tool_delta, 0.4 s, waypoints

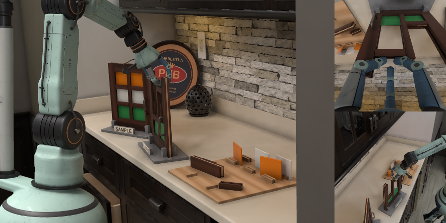R -33 341 2008, 48 87 11, 21 -24 95, 18, tips 0 -17 146, 13 10 146, -15 9 146. Base. Camera 615, -1 22 98, 100 5 0

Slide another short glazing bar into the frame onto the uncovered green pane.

R511493523500500500505t500498501i507498502m500500500 B500501500
